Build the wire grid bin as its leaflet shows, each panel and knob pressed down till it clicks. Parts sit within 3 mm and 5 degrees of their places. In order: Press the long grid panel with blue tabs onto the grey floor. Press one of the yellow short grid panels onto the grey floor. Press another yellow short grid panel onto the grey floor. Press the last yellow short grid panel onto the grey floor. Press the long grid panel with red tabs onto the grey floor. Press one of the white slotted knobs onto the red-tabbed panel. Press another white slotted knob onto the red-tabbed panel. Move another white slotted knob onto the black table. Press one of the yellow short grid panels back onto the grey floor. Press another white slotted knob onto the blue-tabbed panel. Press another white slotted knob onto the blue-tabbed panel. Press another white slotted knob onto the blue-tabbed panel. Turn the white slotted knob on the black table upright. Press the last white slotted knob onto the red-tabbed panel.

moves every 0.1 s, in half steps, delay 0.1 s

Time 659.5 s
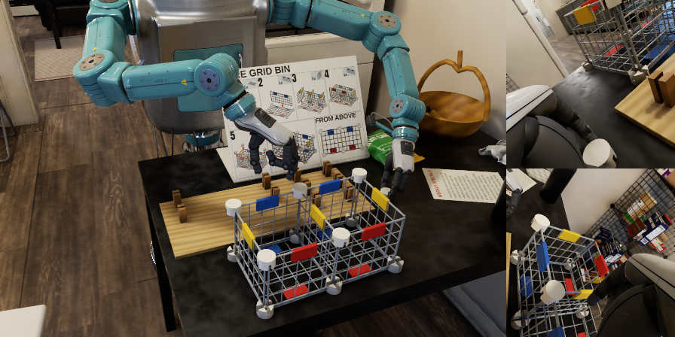C533 R513622435504600498593496463033t515513624i515580625m506543574e423587470 L589667481475596487491511599017t515477625i515433626m506457574e594591575

Lt501484496i503517495
Li502515496m500500497
Lt501484496i502515495m500500497
L500484500m500500497
L500460500m500500497
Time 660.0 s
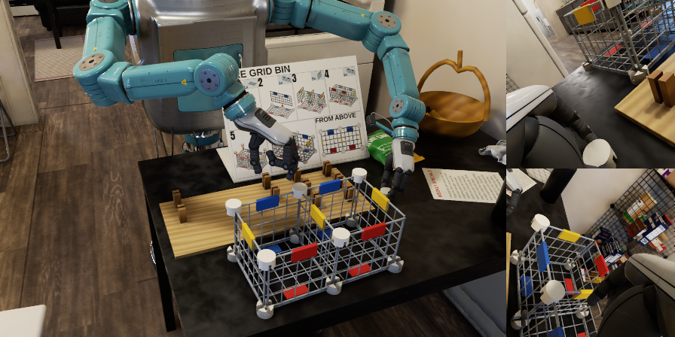C533 R513622435504600498593496463033t515513624i515580625m506543574e423587470 L589667482475596488491510599015t515476624i515435625m507457570e594591575

L498430493500498500500
L497408480500492500500m500500497
L493402459502482501500
L490408441502474501500
L485418424500468500500t502484496m500499498
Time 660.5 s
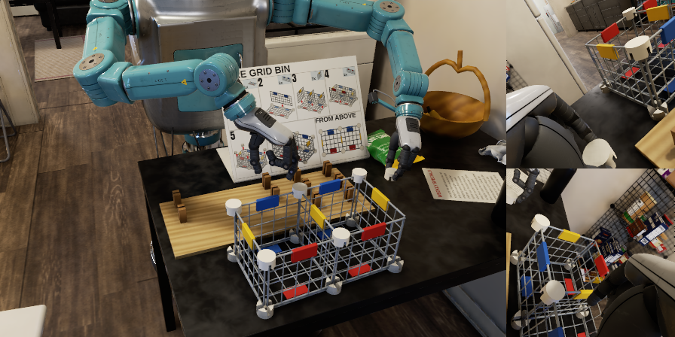C533 R513622435504600498593496463033t515513624i515580625m506543574e423587470 L588647476476596486483510598015t515476624i515435625m507457566e596583576

L484426415500462500500e487470436
L483434411500460500500e480472425
L482440408500460500500m500499498e472478418
L482450408500460500500e464484412
L482454408498460499500e454484409
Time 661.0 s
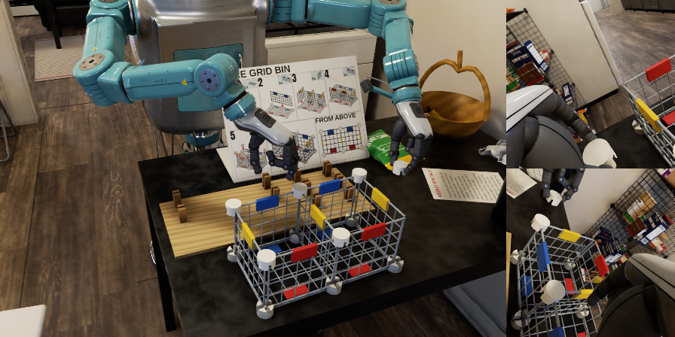C533 R513622435503600498593496463033t515513624i515580625m506543574e423587470 L584629453482596479452510587016t515476624i515435625m507455563e592576559

L481460410498460499500e445486406
L481468410500460500500e431488403
L482478408500460500500e415494399
L481486410500462500500e396500399
L483508424500468500500e390512411
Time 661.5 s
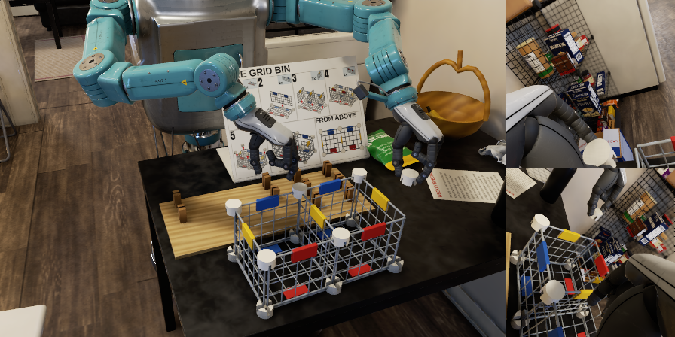C533 R513622435503600498593496463033t515513624i515580625m506543574e423587470 L580620429490596474424510565016t515476624i515435625m507455562e576572534

L487532447498476499500
L494550470499484497500
L498558489
L499546497
L500524500
